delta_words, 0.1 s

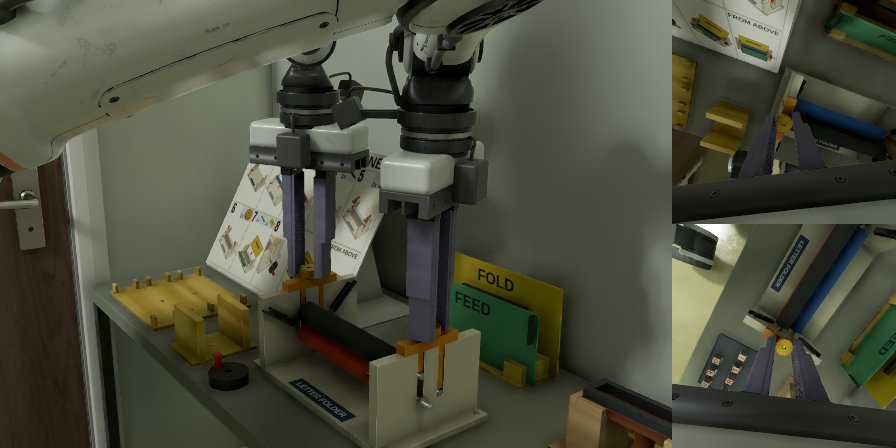R 88 275 648, 0 100 0, 51 0 86, 23. L -31 275 817, 0 100 0, 89 0 -45, 23. Base. Camera 1140, 0 27 96, 100 0 0

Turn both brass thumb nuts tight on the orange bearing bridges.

R away 1 cw 20 close 10 L right 0 cw 21 tipright 1 close 10 B500500500
